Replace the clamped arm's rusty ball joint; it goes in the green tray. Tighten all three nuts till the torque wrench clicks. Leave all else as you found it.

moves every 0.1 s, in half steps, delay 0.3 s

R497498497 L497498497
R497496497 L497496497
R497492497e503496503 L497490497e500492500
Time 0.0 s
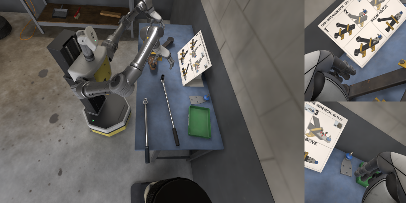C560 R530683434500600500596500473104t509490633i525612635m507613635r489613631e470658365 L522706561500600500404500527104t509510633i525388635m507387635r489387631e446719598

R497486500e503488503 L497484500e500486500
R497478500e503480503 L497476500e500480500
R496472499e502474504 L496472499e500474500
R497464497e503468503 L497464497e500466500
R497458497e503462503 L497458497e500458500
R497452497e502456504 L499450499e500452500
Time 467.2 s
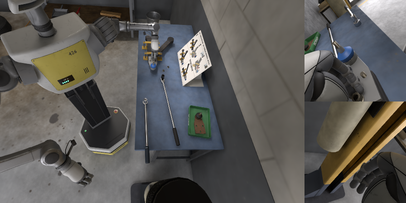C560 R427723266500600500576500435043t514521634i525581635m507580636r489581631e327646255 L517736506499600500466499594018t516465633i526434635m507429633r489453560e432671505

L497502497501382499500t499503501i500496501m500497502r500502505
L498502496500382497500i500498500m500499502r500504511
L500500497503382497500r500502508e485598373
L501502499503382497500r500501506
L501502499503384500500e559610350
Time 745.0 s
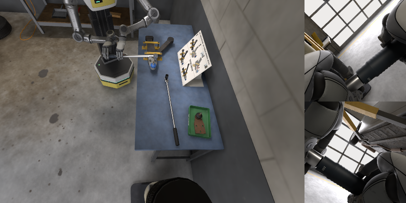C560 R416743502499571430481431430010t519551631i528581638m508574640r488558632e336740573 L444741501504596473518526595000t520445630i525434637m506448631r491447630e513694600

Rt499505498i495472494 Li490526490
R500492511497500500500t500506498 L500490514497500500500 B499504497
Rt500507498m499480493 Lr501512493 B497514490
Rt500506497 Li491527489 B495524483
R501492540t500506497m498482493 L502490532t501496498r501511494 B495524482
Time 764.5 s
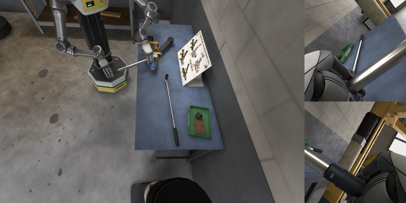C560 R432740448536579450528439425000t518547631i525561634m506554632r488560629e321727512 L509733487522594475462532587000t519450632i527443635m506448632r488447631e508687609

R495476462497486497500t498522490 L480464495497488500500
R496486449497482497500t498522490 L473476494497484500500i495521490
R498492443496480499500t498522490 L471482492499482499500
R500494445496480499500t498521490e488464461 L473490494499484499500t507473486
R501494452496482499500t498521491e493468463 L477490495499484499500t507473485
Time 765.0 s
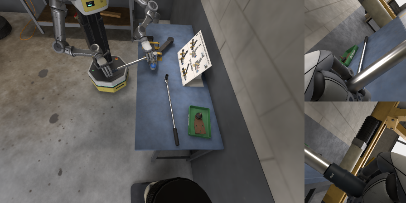C560 R431734442539578451532438428000t518547631i525561634m506553632r488560629e318722506 L506726485524594475457534584000t519450632i526442635m506448632r488447631e507686605

R502494460497484497500t498521491 L480492498499486499500t507473485
R502500472499488499500t498521491 L484496499499490499500t508473485
R499502483497492500500t498522490 L490498502497494500500t508473485
R497500494t497522490 L496496504499496501500t508473485
Rt497522490 L497494506t508473485i497522489
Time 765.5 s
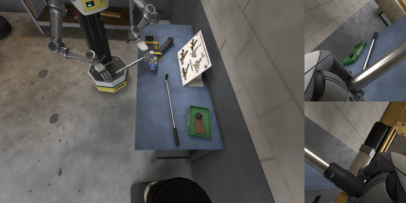C560 R433734430547576456541436434000t518547631i525561634m506553632r488560629e316716499 L501726483529593477447536577000t519450632i524441636m506448632r488447631e502690598

Rt497521491 Lt509473485
Rt497521491 Lt509473485
R493500504497498500500t497521491 L495496509t509473485i496522489
R483510506494496497500t497521491 L482510513494500497500t509473485
R479516508491496495500t497521491 L478518515491500495500t510473485i496523489
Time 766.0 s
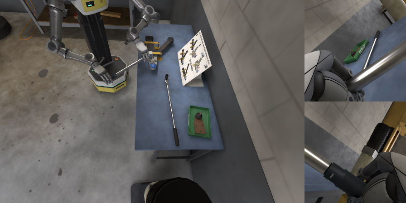C560 R433734428548576456542436436000t518547631i525561634m506553632r488560629e316716498 L500727483530593477445536575000t519449632i525442635m506448632r488447631e501691598

R482516508490498493500t496521491 L483516512491500495500t510473485
R492512506491500495500t496522490 L495508509493500496500t510473485
R499510504t496521490 L503504506t511473485i497523489
R504506504t496521491 L507500504t511473485
R503504503t496521491 L507498504t511473485
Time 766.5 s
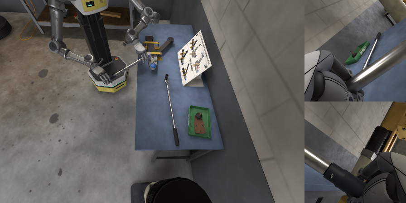C560 R430737429551572453540431440000t518546631i525560634m506553632r488560629e316722507 L496731484533590473446542573000t519449632i523441636m506448632r488447631e499696600

R503502503t496521491 L504496504t511473484i496523488
R503500503t496521491 L504496504t512473485i496524488
R503498503t495521491 L506496505t512473485
R503498503t495521491 L506496505t512473485
R503498503t495521491 L504494504501502501500t513473485
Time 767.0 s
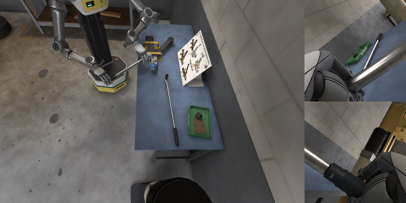C560 R432740429552571452540430440000t518546631i525560634m506553632r488560629e319724508 L498732484534590472446543572000t519449631i525442635m506448632r488447631e499697600

R503500503500498503500t495521491 L506496503503502503500t513473485
R503500503502498504500t495521491 L506498503503500506500t513473484
R500500503503498506500t495521491 L503500503504500507500t514473484
R497500503506498505500t494521491 L503500503509500508500t514473484e502488489
R497500503509496508500t494521491 L501500501510500510500t514473484
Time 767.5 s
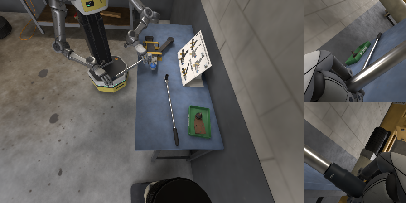C560 R433741428551572453540431439000t518547631i525560634m506553632r488560629e319723507 L499733484533590472446542573000t519449632i524442635m506448632r488447631e499697600

R496500502509498508500t494521491 L500498503509498508500t514473485
R496498502503498506500t494521491 L500498503506500505500t514474485
Rt494521491 Lt514474485
Rt494521491 Lt514474485
Rt494521491 Lt514474485
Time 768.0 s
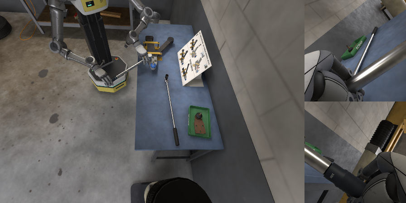C560 R433743428547578458544438435000t518546631i525560634m506553631r488560629e317718501 L499735484528593479443534574000t519449631i524441636m506448632r488447631e499695598

R499494501t492515494i497486495m500497499r500500501 L496502499t508485493i498514494m500501499
Rt493511496i498489496m500499500r500501501 L486502492t501499500i500501500m500501500e492498482
R500494500t494508497i498490497m501500500 L470502480t500501500i500499500m500499500r500499500e485498469
R499492499500498500500t494507498i499491497 L457502467501500501500e473502456
R499492499t495506498i499493497m500501500 L444506458504500504500t500500499i499500499m500498499r500498500e461502442
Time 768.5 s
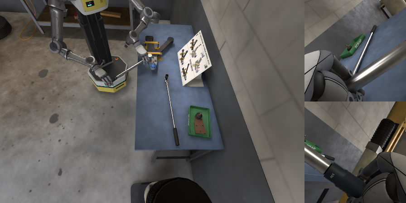C560 R433743428547578458545438435000t518545632i524561634m506553632r488561630e318718501 L498736483528594479443534575000t519449632i526441636m506447632r488447631e498695597

R499492499t495506499i500493498m500502501 L435506450513498510500t500501500i499500500m500498500r500498500e454494426
R500494500t496506499i500495499m500503502 L433506448519498515500t500502500i499499500r500498500e448484415
R500494500500498500500t496506499 L436504448525496520500
R501492499t496506498i499496499 L436504448525496520500r500499500
Rt497504499i499497499m500501501r500501501 L426504444519498515500
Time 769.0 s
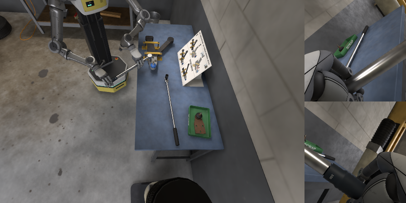C560 R433743427547578459545439435000t517542633i525560635m506555633r488561630e318718500 L484738472522597487440524577000t519451631i524438636m506446632r488444631e489694582

Rt498503499i499498499m500502501 L419502440512498508500
Rt498502500i500499500 L418502439e414474425
Rt499502499 L422500440497500497500
R500494503t499502499i501500500m500501500 L431500448490502493500
R500494503t499502499i500499499 L441498458487502490500e441482464
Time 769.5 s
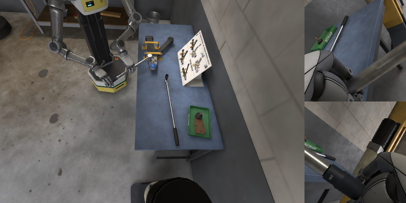C560 R434742427547578459546439435004t517540634i525562635m506558635r488562631e318717500 L465740457511599503437505577000t518452631i524438636m506446632r488443631e469688562

Rt500502499 L457498470486502489500e464476471
R500494503501500499500t500506499 L474496481487502490500m500499500e480480481
Rt501509498i499497500m500499500r500499500
Rt501512497i499496499m500498499 L496496502t500499500i500502499
Rt501511497
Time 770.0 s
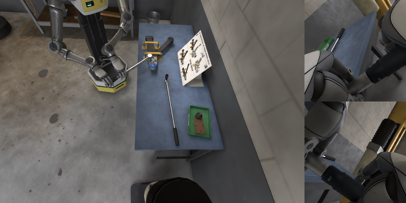C560 R434742427548578459545439435007t516537634i525561635m506559635r488562631e318717500 L452741446518598494438516577000t518453632i524437636m506446632r488443631e457683553

Rt501508498i499497499r500499500
R495494509t500506498i500499499m500501500e497494494 L496496510500502500500t498508503i501502500m501494504r500496500
R485494522500504500500t500506499i500499500m500501501e489500506 L489496517499506499500t498509503i501503499r500495500
R474494536497510500500t500505499e482512522 L481496529499510499500t498509503r500495500
R463494551496516499500t500506498i499496499r500499500e477526539 L473496540497516497500t500503501r500498500
R455494568497520497500t500504499i499496499e473534552 L466496551497520497500i499506499
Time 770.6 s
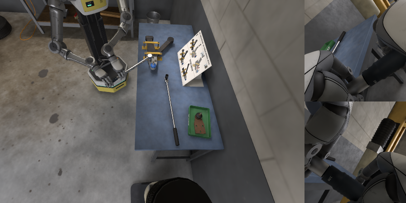C560 R433742427548578459545439435004t517539634i525562635m506557634r488561631e317717500 L451740446518598493439517578000t518456633i525436636m506442634r488441631e459684554

R450494579496522496500t500502499m500501500e474538566 L462496561496522499500t500499500r500501500
R450494588494524497500t499501500i500496499e477540574 L461496565496524499500i499508498
R450494593493524499500t499500500e483540580 L464496568496526499500i498510497
R455494598493524499500t499500500e488540582 L467496570497526497500t500499499i498512496
R456492602493524496500t500501499e496538586 L467496573497526497500i498513496
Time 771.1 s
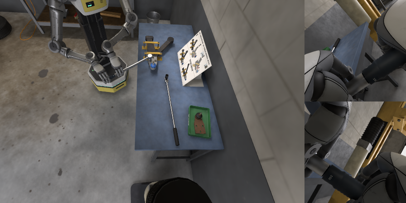C560 R424742440542576451533436430006t517541634i525567636m507560636r488564633e310725514 L445741456518597487452520585009t517461635i526433637m507439636r488438631e470688562

R461492606491526497500t500499500i499489498m500499499r501494497e501538589 L470496576496526499500i498515496
R462492610491526497500i498486497m500498498e507534589 L473496579496526499500i497516495
R467490614491526497500i497483497m500496498r501491496 L474496580496526499500i497518495r501502499
R472490617490526499500i497480495m499495497r500488495 L477496583496526499500i496520494
R477490618490524499500i496476494m499493497r500486495 L480496585494526500500i496521494
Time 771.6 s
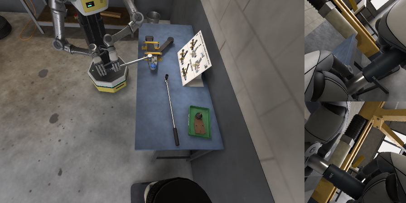C560 R414743459531574440517434427012t517541634i527573638m507565637r489570634e309734534 L438741470517597481471524593008t517460634i527432637m507439636r488437632e482691573

R479488618489524500500i496473492m499492496r500484494 L484496584494524500500i496523493r500503499e543500551
R485488604489520500500i495471491m499492496r500482493 L487494573496520499500i497525492
R490488575i495469490m499491495r500481492 L492494550i497527491
R493488551i495468489m499491495r500480491 L492496531497506500500i495528490r500504499
Ri495466488m500491495r500479490 Li494529489
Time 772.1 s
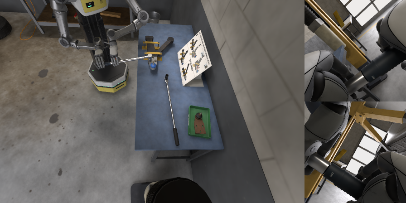C560 R409743479519571433502431427013t517540634i527574638m507565637r489570634e314739553 L435741485512596475490526596009t517460634i526430638m507439636r489437632e492691584

Ri494465487m500491496r500479490 Li494530488r500504499
Ri493466487r500479490 Li496530488r500504499 B499504498
Rm500493497r500480490 Li491529488 B497514489
Rr501481490 Li492529488 B495530477
Ri494469487 B493544466
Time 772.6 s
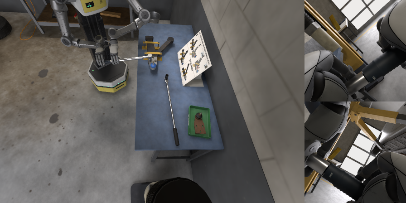C560 R409743482518571432500431428008t517540634i526568637m506561635r488565632e315739555 L435741487512596476492525596006t517460634i530435636m507439636r489439631e493691585

Ri494469487r501481489 Li495528488 B493553458
Lr499501499 B493554458
Rm499495497r500480489 B493547464
Ri495468486 B494534475
Rr501479488 B497518487
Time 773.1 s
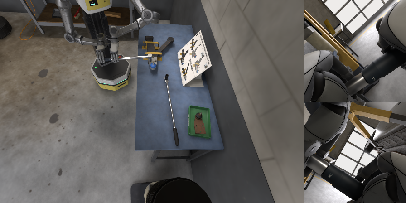C560 R408742492511571430493431428007t517540634i526567637m507560635r489564632e323739577 L434741495509596475502525597007t517460634i524435636m507439636r489439631e504691586

Rm500495498 Lr501501500
Rr499478488 Li496531487
Ri496468486m500496498
Rr498477487
Ri496468486
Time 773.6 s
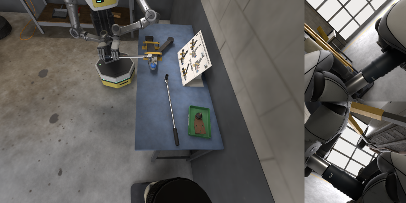C560 R408743497507571430489431428007t517540634i525567636m506561635r491565632e327739586 L434741499508596475509525596007t517460634i524434636m507439636r488438631e508691586

Rr500476486
Ri495468486
Li495531486
Rr498475486
Li495531486
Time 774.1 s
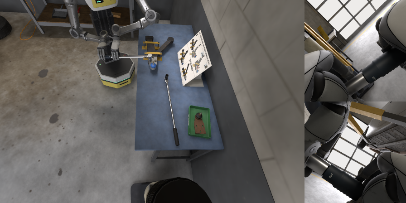C560 R408743498507571430489431428007t517540634i526567636m506561635r490564632e327739586 L434741499508596474508525597007t517460634i526434636m507439636r489438631e508691586

R502492513497500500500 L502490513497500500500
R499492513i493468486m499497498r500475485 B500501499
B499503498
Rt500501500m500499499r501477486 Li495531487 B499504496
R498492540494504503500m500500499 Lr500502499 B499506495
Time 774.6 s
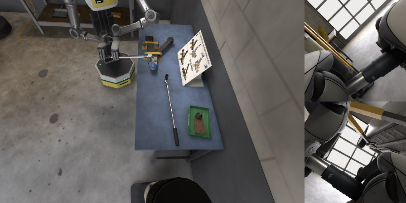C560 R408743494509572431488432427005t517540634i526563635m506559634r489562631e327739584 L434741498508597476507524597007t517460634i525433636m507439636r489438632e507691585

Rr503478487 B499507494
Rt500502500i495473488m500501500 B499508494
Rt500503500r502478487 B499509493
Rm501501501 B498510492
Rr503478487 Lr499503500 B498511492
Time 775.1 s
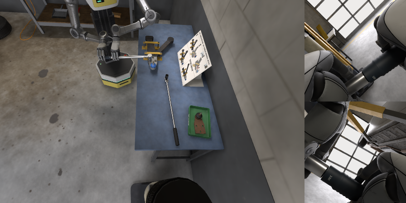C560 R408743496508572431488432427006t516538635i526562635m506559634r486561631e328739587 L434741499508597476509523597007t517460634i526433636m507439636r489438631e508691585

Ri496472487 B498511492
Rt501503499 Li494532487 B498511492
R500490514497500500500i496471487 L500490514497500500500t500501501i494532487m500499500r500502499 B500498502
R499490516r504477486
Lt500501500i492534486r501503498
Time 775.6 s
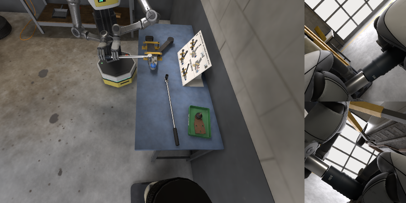C560 R408743498506573431486433427007t517539635i524564636m507561635r485562632e331739592 L435741500508597476511523597008t517460634i526432637m507439636r488438632e511690585

hold
Rt501505499 L502490532i493532486
R501492537496504502500t501505498 Li493533486
hold
R502492535t501505498r501479488 Lr500503499
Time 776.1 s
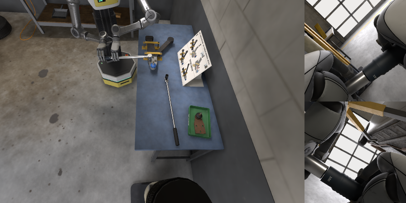C560 R408743495508573432487433427006t516538635i525561635m507561635r488561631e330739588 L435741498508597477509522597010t517461634i527431637m507438636r489437631e509690583

hold
Rt501505499
R502492510499500501500i495474488r498480488 L500492511499500501500
hold
Rt501506499r498480489
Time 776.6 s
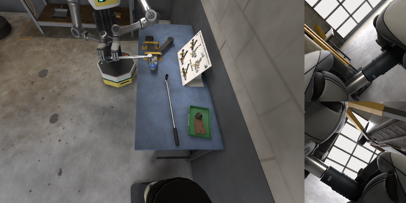C560 R408743495508573432486434426005t517539634i525561635m507561635r491561631e330739588 L434741498509597477509522597010t517461634i526432636m507438636r489438631e509690583

R502492532496502502500t501507499
Rt501508498i495477489r500482490
Rt502510498 L502492524494502500500r500501500
R498494531496504502500i496480490r507484491
R498494540493506502500t502512497r508485491 L502492524492504500500
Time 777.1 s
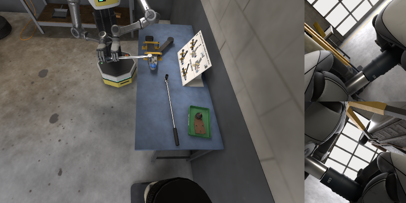C560 R408743492509574433487434426007t516536635i525558634m507561635r483558630e330739586 L434741497509597479508520598009t517461634i526433636m507438636r489438631e507689582

R501494548490506502500t502512497i496480491r506485491 L502492524489504500500
R504492554487504502500t502511497i495479490 L502492527489504500500
R506490555489504500500i495478490 L502492527490504502500r500499500
R506490549r497482491 L502492524490504502500
R507490545494502503500i494475490
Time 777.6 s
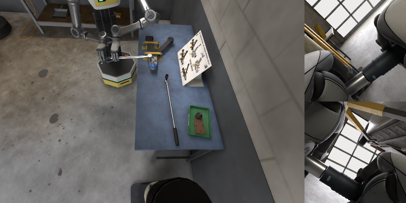C560 R408743494508572431486432428005t517540634i527562635m507561635r492561631e330739588 L434741497509597476509523597008t517461634i525436636m507438636r489439631e508690583

Rt501507498i497473489m499500500r497480490
Rt501506498r498479489 Li496526488
R503490541494502500500i499471488 B499502499
Rt501505498m500499500r498478488 B498511492
Ri496471487 Li496526489 B496526480
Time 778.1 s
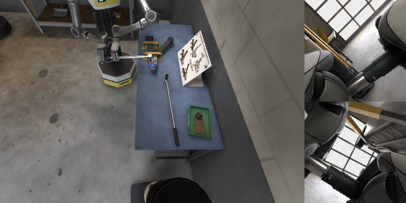C560 R408743495508571430486431429005t517542634i523565636m506562635r491564632e330739589 L434742497509596474510525596007t517461634i525438635m507438636r489438631e508691584

Rr499477488 B495538470
Rt501504499i496470487r498476487 Li496525489 B494541468
Rm500497499 B495532475
Rt500503499r499474486 B496516489
R501492537t501504499r507475485 Li493528488
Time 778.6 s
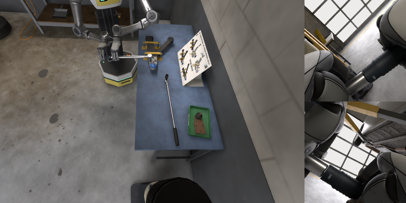C560 R408743500504571430481431430006t517543633i524567636m507563636r493566633e337739601 L435742500507596474515525596008t517461634i527435636m507438636r489438631e515691584

Rt501504499r508475485
Rr506474485
Rr503473484
Rt501503499m500497499
Rr500472484
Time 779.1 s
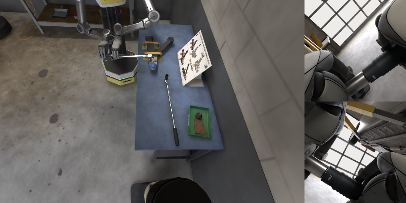C560 R408743504502571429480431430006t517541634i526565636m507562636r487565632e339739605 L435742503507596474518525595007t517461634i525436636m507438636r489438631e516691584

Rm500497498
Ri494470487r499471484
Rr500471483
hold
R502492510499500501500m499498499r500471483 L503492511499500501500
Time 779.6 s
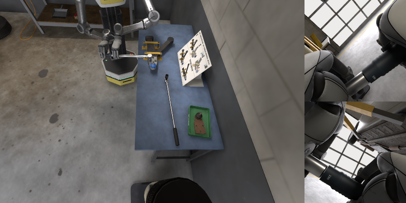C560 R408743504502571429479431431006t517540634i526565636m507561635r489565632e339739605 L435742504506596473519525595008t517461634i525436636m507438636r489438631e517691584

B500499501
R502492524497502500500t501504500i495471487 B500498502
B501497502
Rt501506499 B501496503
Rt501507498i495474487m500501500 B501495504
Rt501508498 B501494504
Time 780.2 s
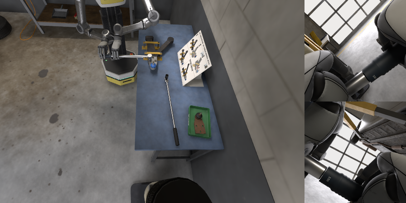C560 R408743501504571430480432429007t516537635i525561635m506560635r488561631e338738603 L435742503507597475517523596008t517461634i525435636m507438636r489438631e515691583

R505492532m501501501 L504490523494502500500 B501493505
Rt502509498i495476488 B501492506
Rt502510497r500476485 B502491507
B502491507
Rt502511497i496477489r500477486 B502490507
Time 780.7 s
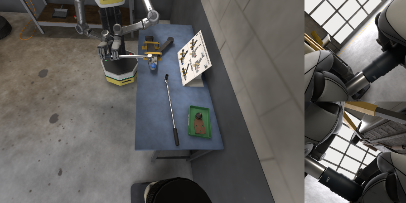C560 R408743500505571430481432429007t516537635i525559635m506561635r488560631e336738600 L435742502508596475516524596008t517461634i525435636m507438636r489438631e513691583

Ri496478490r499478486 B502490508
Rt502512497 L502490518 B502489509
Ri498479491r499479487 B502489509
Rt502513497i499480491r499480488 B502489509
B502489509
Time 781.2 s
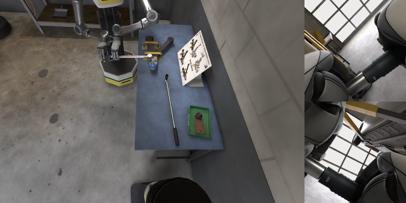C560 R408743498506571430483432429006t516537635i523558634m507561635r490559630e333739595 L434742500508596475513524596007t517461634i525438635m507438636r489438631e511691583

Rt503514496i499481491r499481489 Li496523490 B502489509
Rt503515496i501482492r500483490 B503489508
Rt503516496 L503492514 B503489508
Rt503517495i503484493m500501500r499485491 Li495520491 B502489508
Rt503518495i503485494r498486492 Li495518492 B502490508
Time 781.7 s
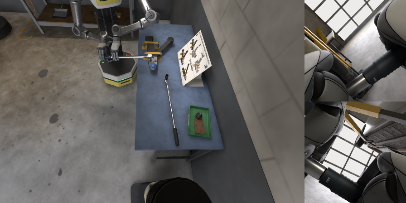C560 R408742496509571430485431429007t516536635i518557634m507561635r489557629e330739590 L434741498509596475510524596005t517461634i525441634m507438636r489438631e508691583

Ri503486495r498487493 Li495517492 B502490508
Rt504519495i502487495r497488494 Li495516493 B502491507
Rr497489494 Li492514493 B501491507
Rt504520494i499488495r498490495 Li491512494 B501492506
Rt504521494r500491495 Li492511495 B501493505
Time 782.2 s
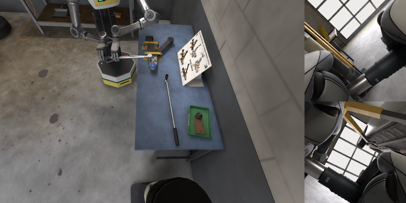C560 R408742494510571430487431429006t516536635i524557634m506561635r492556629e328739586 L435741496510596475507525597003t517461634i530445633m507438636r489438631e506691583

Rt504522494i497489496r500492496 Li496511495 B502494505
Ri496490496r500493496 Li498510496 B502495504
Rt504522494r500494497 Li498509496 B501496503
Rt504523493i496490496r501495497 Li499508497 B500497502
Ri496490496r501496498 Li500507498 B500498502
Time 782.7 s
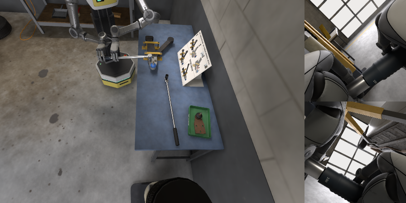C560 R408742492511570430487431429006t516537635i528558635m506561635r487556629e327739582 L434741495510596475506525597004t517461634i523444633m507438636r489438631e504691582

Rt504523493i497490496r501496498 Li501506498
Rt504523493i497490496r501496499 Li500505498 B501499501
Rr501497499 Li501506498 B501498501
Ri496490496 Li500505498 B501496503
Rt504522492r500497499 Li501505498 B501495504
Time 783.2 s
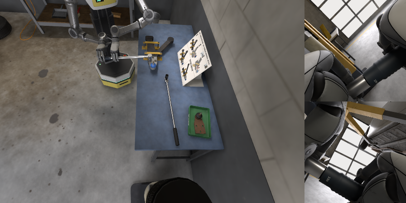C560 R408742492512570430488431429005t517539635i527560635m506561635r488558630e326739581 L434741494510596474506525597005t517461634i522442634m507438636r489438631e504691583

Li500505498 B501494505
Ri497490497r500498499 Li500504499 B501493506
Li501503499 B501491507
Li501503499 B502490507
Rr500498499 Li501503499 B502490508
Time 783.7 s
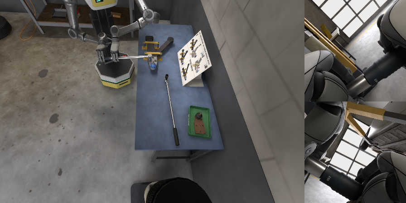C560 R408742491512570430489431429004t517541634i525561635m506561635r488560631e325739579 L434741494510596474505525597005t517461634i523441634m507438636r489438631e503691583

Rr500499500 B502490508
Ri499488496 B502489508
Rr500499500 Li500502499 B502489508
Rt504519493 Li499502500 B502489508
Rr500499500 B502490508
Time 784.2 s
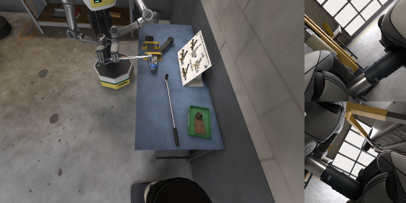C560 R408743488514570430492431429004t517541634i524562636m506561635r489560631e322739573 L435741492511596474502526597006t517461634i525440635m507438636r489438631e500691583

Li499502500 B502491507
Ri498487496r500499500 B502492506
B501493505
Rt504518494r500500499 B501495505
B501496503
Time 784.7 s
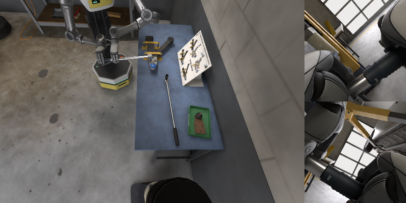C560 R408743485516570431493431428004t517542634i525562636m506561635r489561631e320739568 L435741489512596475499526597006t517461634i525438636m507438636r489438631e498691582

B501498502
Ri498486495
B500499501
B500497502
Rt504518494i498486495 Li500503498 B500496503
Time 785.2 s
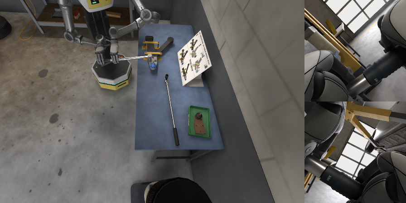C560 R408743483517570431494431428004t517541634i525562636m506561635r489561631e320739566 L435741488512596475498526597007t517461634i525438636m507438636r489438631e497691582

Rr500500501 B501495504
B502493505
Ri498486494 B502492507
Rt503518494 Li500502500 B501491507
B502490508
